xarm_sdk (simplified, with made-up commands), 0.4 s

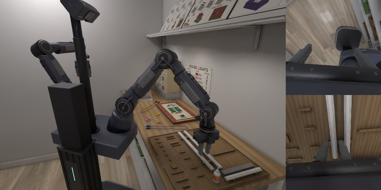R 1 -640 949, 0 0 -100, 58 -82 0, 28. L 321 310 1231, 0 0 -100, 0 -100 0, 110. Base. Camera -693 -589 1471, 89 34 -32, 34 -94 -3
right.set_servo_cartesian([1.3, -640.0, 949.5, -179.8, -0.2, 35.4])
right.set_gripper_position(216)
left.set_servo_cartesian([321.1, 309.9, 1230.9, -179.9, 0.1, 0.0])
left.set_gripper_position(850)
base.move(0.0, 0.0, 0.0)

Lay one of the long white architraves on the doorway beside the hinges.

right.set_servo_cartesian([60.8, -598.2, 942.6, -180.2, 0.0, 35.4])
left.set_servo_cartesian([321.5, 310.2, 1230.7, -180.0, 0.1, 0.0])
base.move(0.1, 0.1, 0.0)
